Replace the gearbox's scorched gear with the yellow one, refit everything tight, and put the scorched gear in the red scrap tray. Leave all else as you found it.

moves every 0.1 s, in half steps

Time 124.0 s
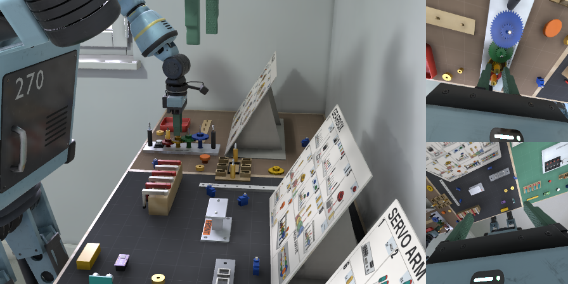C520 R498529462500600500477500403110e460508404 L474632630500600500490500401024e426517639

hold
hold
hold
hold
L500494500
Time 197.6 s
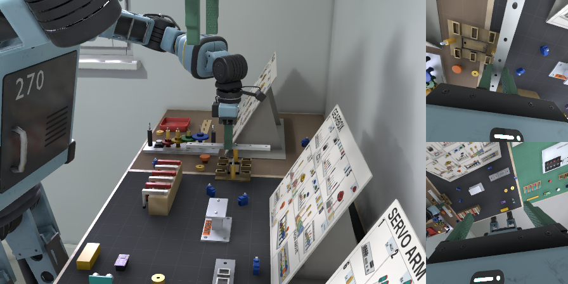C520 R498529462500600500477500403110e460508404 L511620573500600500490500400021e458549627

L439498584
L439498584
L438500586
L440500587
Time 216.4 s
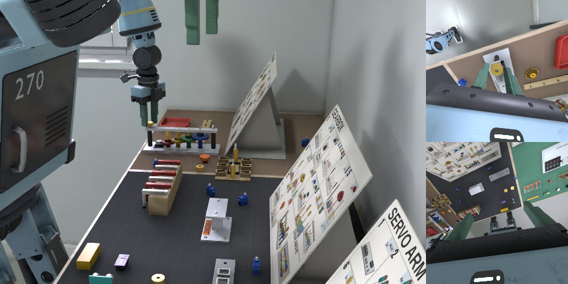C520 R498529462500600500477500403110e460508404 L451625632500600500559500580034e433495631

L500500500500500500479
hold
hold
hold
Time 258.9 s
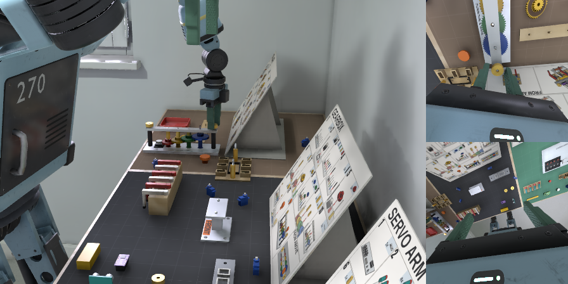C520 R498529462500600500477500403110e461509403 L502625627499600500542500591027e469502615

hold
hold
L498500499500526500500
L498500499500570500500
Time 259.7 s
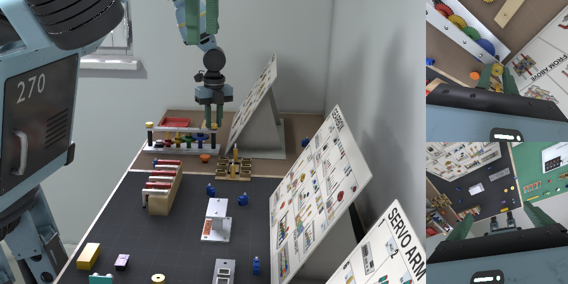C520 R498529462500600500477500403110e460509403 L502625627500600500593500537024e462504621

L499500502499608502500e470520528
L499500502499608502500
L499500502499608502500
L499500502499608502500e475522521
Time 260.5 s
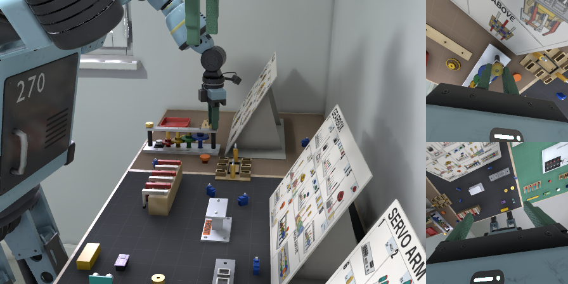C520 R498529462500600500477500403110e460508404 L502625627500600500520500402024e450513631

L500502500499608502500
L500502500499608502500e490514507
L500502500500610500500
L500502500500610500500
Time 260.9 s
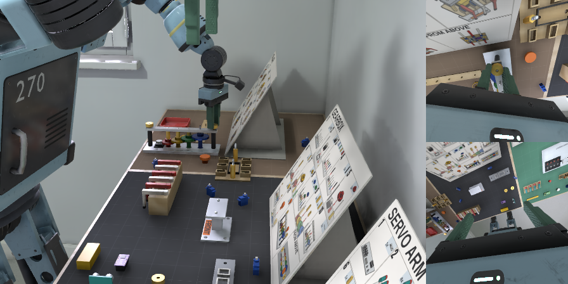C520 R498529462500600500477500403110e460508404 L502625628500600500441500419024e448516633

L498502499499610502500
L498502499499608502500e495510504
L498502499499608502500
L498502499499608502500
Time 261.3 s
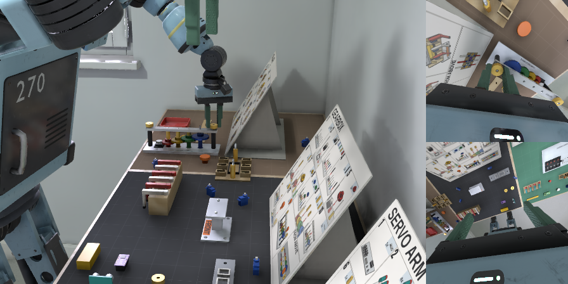C520 R498529462500600500477500403110e460509403 L502625628500600501401500488024e446518634

L497502498499608502500
L497502498498610503500
L497502498498610503500e499506502
L497502498499608502500
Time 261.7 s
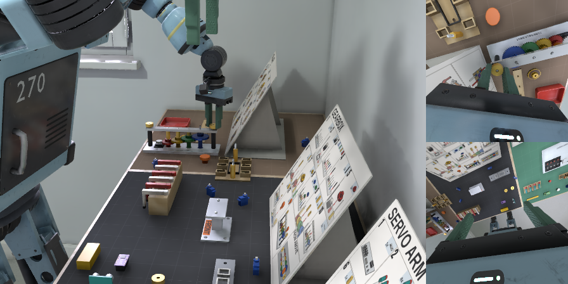C520 R498529462500600500477500403110e460508404 L503625628501600500424500565024e444520635

L497502498500584503500
L496502499500542503500
hold
hold
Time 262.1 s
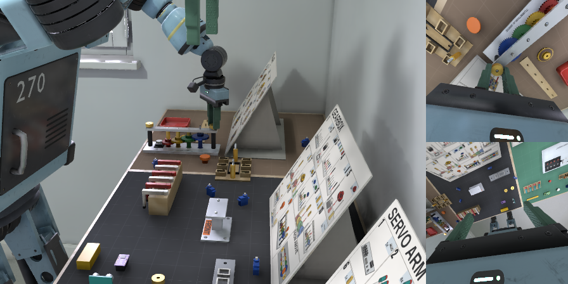C520 R498529462500600500477500403110e460508403 L503625628500600500455500589024e444520635

L496502499499498502514
L496502499499498502510
hold
hold
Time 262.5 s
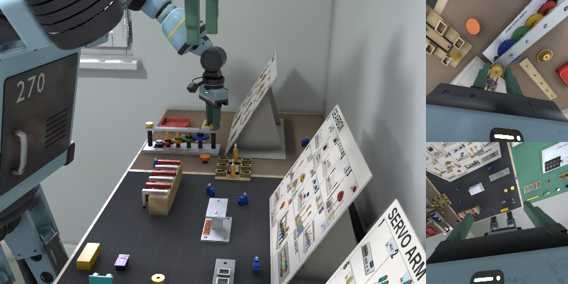C520 R498529462500600500477500403110e460508404 L502626628500600500454500589034e444520635

L500500500500492500500
L500500500500456500500
L500498500501416498500
L500498500503396500500
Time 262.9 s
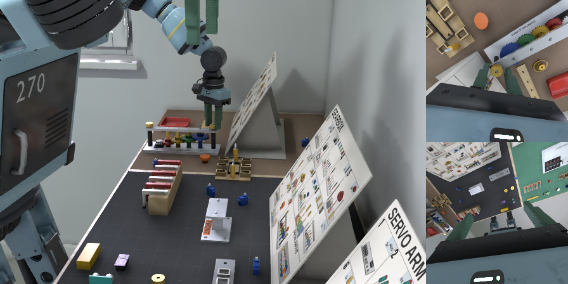C520 R498529462500600500477500403110e460508404 L502626628500600500428500569034e444520635

L500500500502394501500e507494497
L500502500500394500500
L500500500501394498500
L500500500500394500500
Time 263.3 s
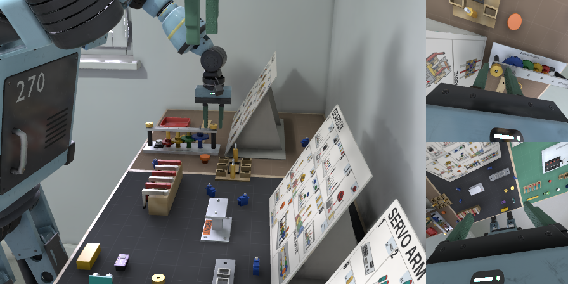C520 R498529462500600500477500403110e460508404 L502626627500600500400500496034e445519634

L500500500500394500500e508492496
L500500500500394500500
L500500500501394498500
L502498501501394498500e509488494
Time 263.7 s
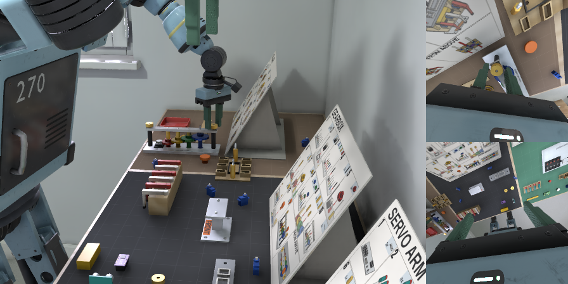C520 R498529462500600500477500403110e460508403 L502626628500600500434500425034e447517634

L500500500500394500500
L500500500500394500500e513488492
L501498498500394500500
L501500498500394500500e518484488
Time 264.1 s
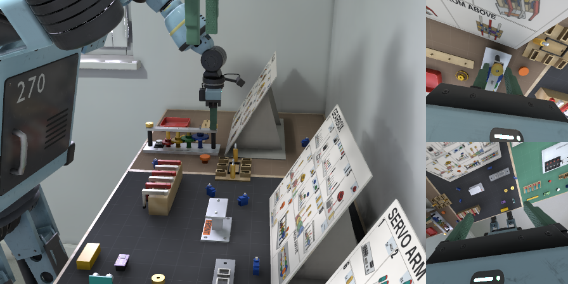C520 R498529462500600500477500403110e461509403 L502625627500600500508500400034e449514632

L500500500500394500500
L500500500501394498500
L500500500501394498500e524482483
L500500500500394500500
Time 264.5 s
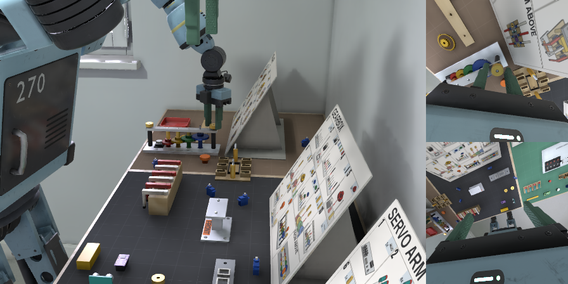C520 R498529462500600500477500403110e461509403 L502626627500600500577500437034e454510629

L502500501500394500500
L500500500500394500500e529480477
L500500500500394500500
L501498498501394498500
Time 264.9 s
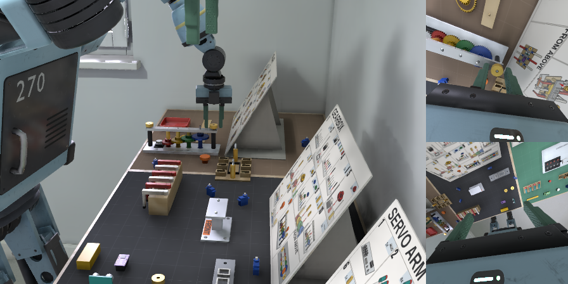C520 R498529462501600500477500403110e460508404 L502625628500600500599500512034e460506624

L500500500501394498500
L500500500500394500500e531484471
L500500500500402500500
L500500500500440500500
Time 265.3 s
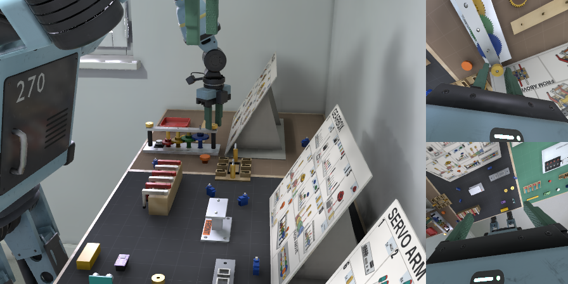C520 R498529462500600500477500403110e460509403 L502626628500600500562500579034e466503618

L500500500500480500500
hold
L500500500500500500500
hold
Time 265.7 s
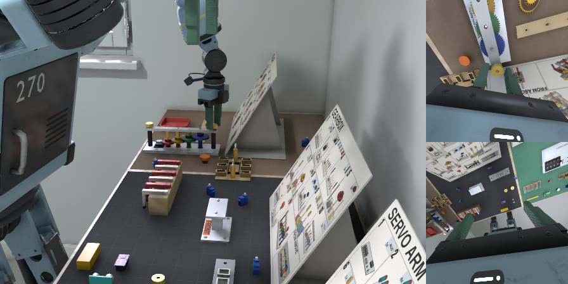C520 R498529462500600500477500403110e460508404 L502626628500600500554500584034e467503617

L500500500500500500479
hold
L500500500
hold
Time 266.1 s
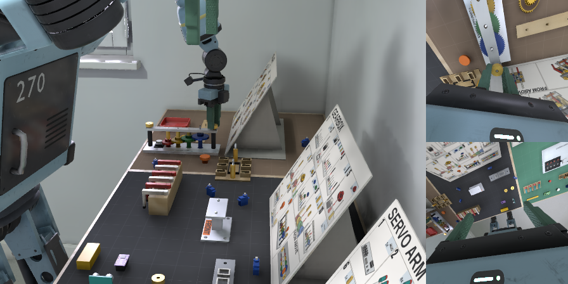C520 R498529462500600500477500403110e460508404 L502626628500600500554500584023e467503617

L500500500500508500500
L500500500500546500500
L498500499500586500500
L498500499500604500500
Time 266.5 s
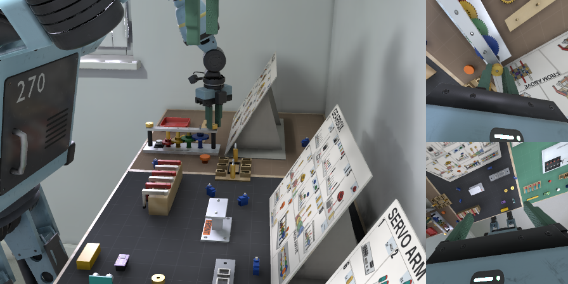C520 R498529462500600500477500403110e460508403 L502626627500600500585500553023e464504620

L500500500499608502500e470516528
L499500502499608502500
L499500502499608502500
L499500502499608502500e471520523
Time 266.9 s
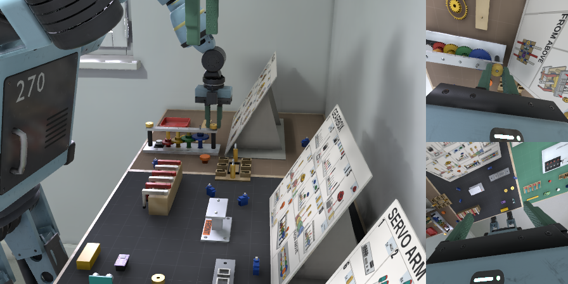C520 R498529462500600500477500403110e460508403 L502626627500600500597500474023e457508626

L500500500499608502500
L500500500499608502500
L499500502499608502500e478520516
L499500502499608502500
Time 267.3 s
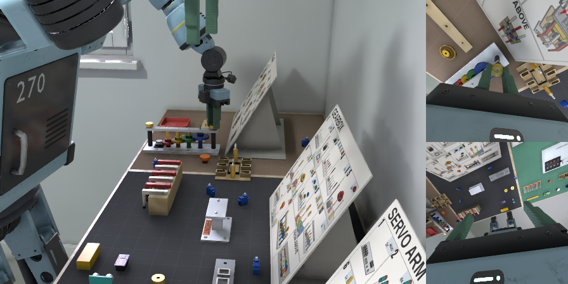C520 R498529462500600500477500403110e460508403 L502626627500600500556500417023e452512630

L497500500499608502500
L498500499499608502500e486514509
L498500499499606502500
L498500499499606502500
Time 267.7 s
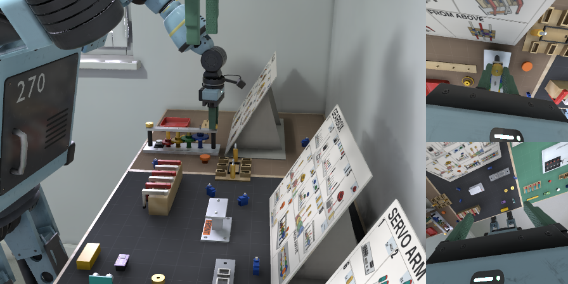C520 R498529462500600500477500403110e460508404 L502626628500600500468500405023e448516633

L498500499499608502500e491510506
L498500499499610502500
L498500499499608502500
L498500499499608502500
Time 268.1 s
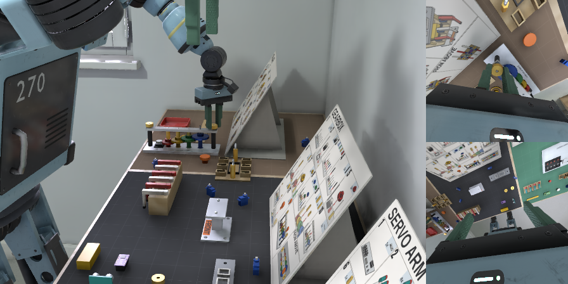C520 R498529462500600500477500403110e460508404 L502626628501600500409501459023e446518634

L498500499499608502500e496506502
L498500499499608502500
L498500499500608503500
L498500499500608503500
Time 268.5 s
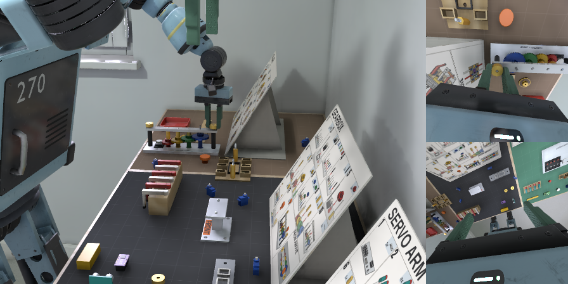C520 R498529462500600500477500403110e461509403 L502626628501600500408500538023e445519635

L497500500499608502500
L496500499499608502500
L496500499500602503500e499504502
L496500499500564503500
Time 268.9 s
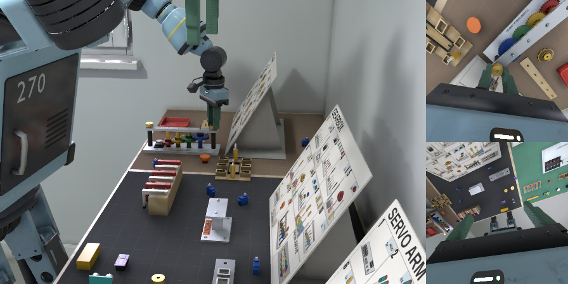C520 R498529462500600500477500403110e460509403 L503626628501600500459500591023e444520635

L497500500500522503500
hold
hold
L496500499499500502515
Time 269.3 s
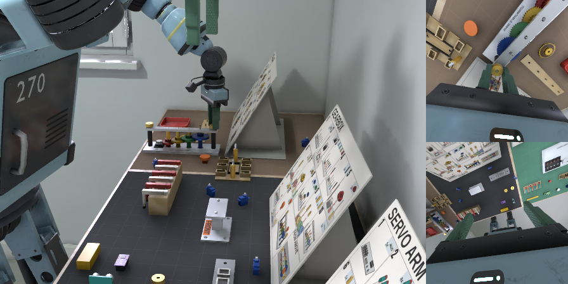C520 R498529462500600500477500403110e460509404 L503626628501600500463500593023e444521635

L496500499499500502511
hold
hold
L502500501502492501500
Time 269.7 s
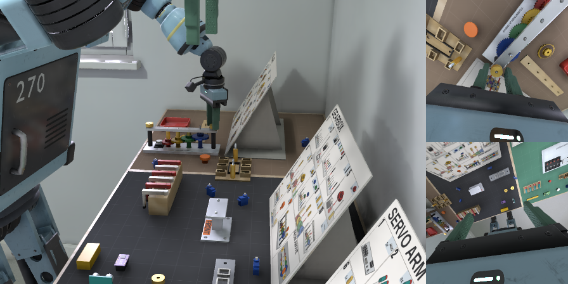C520 R498529462500600500477500403110e460508404 L502626627500600500463500593034e444521635

L502500501502454501500
L500500500500414500500e507494497
L500500500501396498500
L500500500501394498500
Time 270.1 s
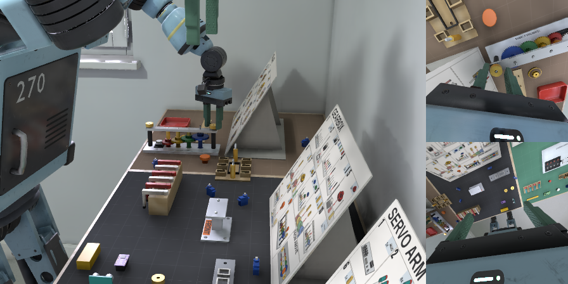C520 R498529462500600500477500403110e460509403 L502626628500600500415500553034e445520635

L500500500501394498500
L500500500500394500500
L500500500500394500500e507496497
L500500500500394500500
